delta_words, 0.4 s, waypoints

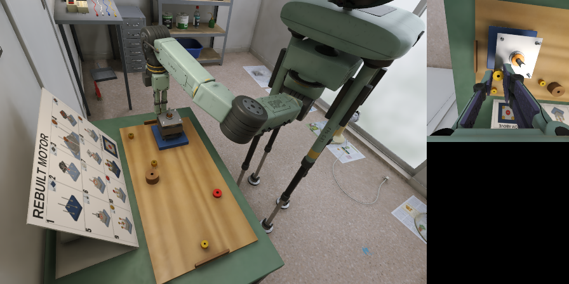R -135 502 677, 0 100 0, 51 0 -86, 19. Base. Camera 646, 10 69 71, 99 -14 0

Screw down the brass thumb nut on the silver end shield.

R near 2 cw 51 close 6 B500500500
